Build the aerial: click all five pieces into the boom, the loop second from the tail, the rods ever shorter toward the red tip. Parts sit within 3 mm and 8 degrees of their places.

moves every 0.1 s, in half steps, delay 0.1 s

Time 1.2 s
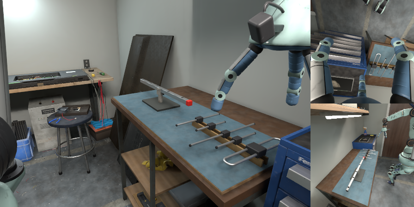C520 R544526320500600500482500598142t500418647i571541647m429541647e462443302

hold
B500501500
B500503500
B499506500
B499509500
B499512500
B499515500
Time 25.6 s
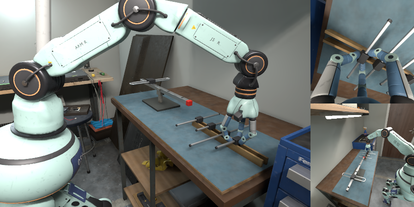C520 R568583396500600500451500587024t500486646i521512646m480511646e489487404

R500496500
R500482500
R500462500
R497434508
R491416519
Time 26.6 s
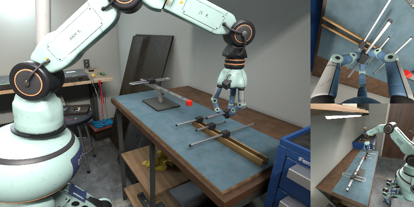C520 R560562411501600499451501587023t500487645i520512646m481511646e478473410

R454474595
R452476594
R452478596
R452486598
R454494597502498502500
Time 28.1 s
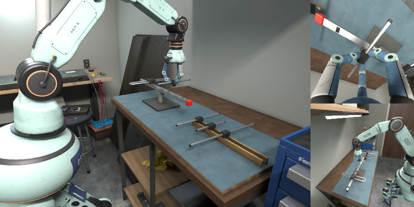C520 R522556488499600500450500587023t500487645i520512646m481511646e459463438

R494506515
R497502506
hold
Rt500523486i467482476
hold
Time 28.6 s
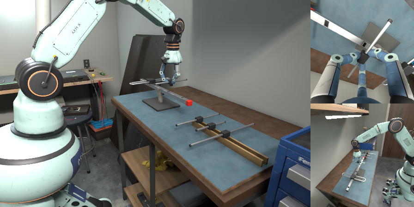C520 R520557492499600500450499587023t500487645i520512646m481511646e459463440

hold
hold
R497504495504498503500
R491510491506498503500
R488516488
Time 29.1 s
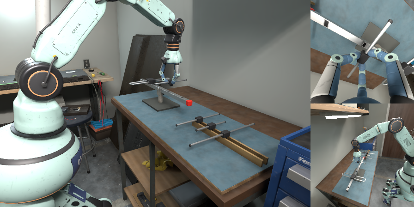C520 R520557492498600502450498586023t500487645i520512646m481511646e459463440

R486518488
R489516492
R495512495
R498510498
R498510498
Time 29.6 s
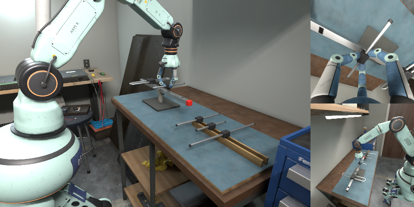C520 R517562489498600503450496586023t500487645i520512646m481511646e458462438

R500510500
R500512500
R500514500
R500514500
hold
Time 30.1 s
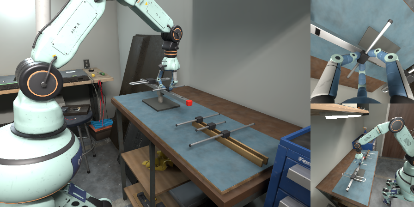C520 R517565489498600503450496586023t500487645i520512646m481511646e459463439

hold
hold
R500510500
R500516500
R500518500m533482477
R500522500
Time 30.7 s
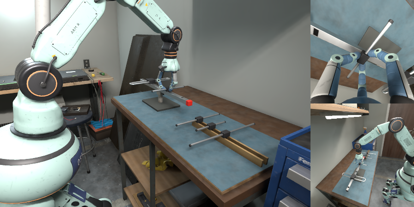C520 R517566489498600503450496586023t500487645i520512645m481511646e459463439

Rt500524484i468481478
hold
R500510500
R500502500
R500498500
R500494500
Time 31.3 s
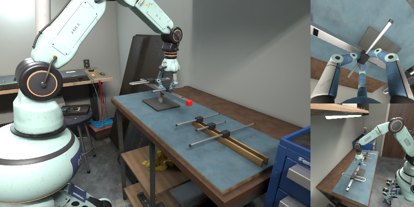C520 R517566489498600503450496586023t500488645i520512645m481511646e459463439

hold
hold
R498498500t500512493i482490491m518490490
Rt500501500i499500500m501500500
R500500500t500498500i502501500m498501500
Rt500497500i503502500m497502500
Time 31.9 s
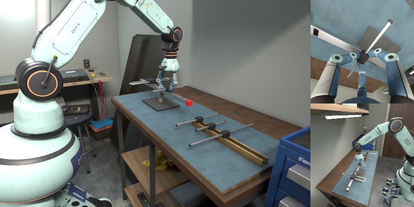C520 R517566489498600503450496586026t500486645i521513646m479511646e459463439

Rt500489500i505503500m495503500
Rt500487500i506503500m494503500
Rt500490501m496502500
Ri500499500m501500500
R500496500t500499501i497498500
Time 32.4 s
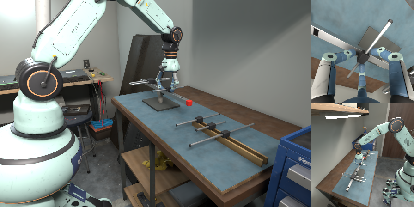C520 R517566489498600503450496586044t500473646i528516646m474515646e459463439

R500482500
R501466496
R511450477
R525442455t500495500i504502500m495502500
R538460433498500500500
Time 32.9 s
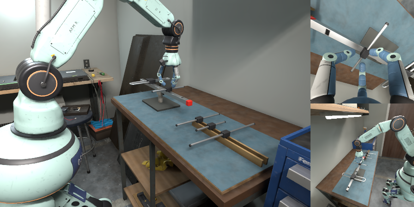C520 R518557486498600503450496586040t500472646i524514646m476514646e457461437

R546484416
R551498408
R552500406
R552500406
R550500406498500498500
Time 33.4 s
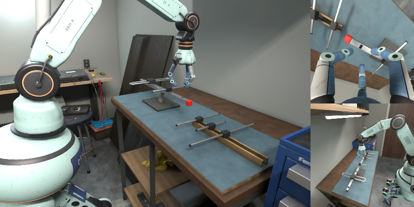C520 R531554463498600503450497586050t500467646i528516646m471516646e459459428

R550502406
R549502408498502500500
R551504408496502499500
R552512406
R547526412498500498500
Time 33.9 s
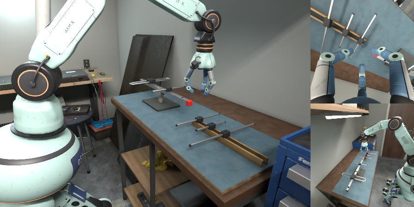C520 R545554437499600501450498587050t500467646i529516646m471516646e466462420

R544540415
R544550417
R543554421
R538548431498502498500
R530540442
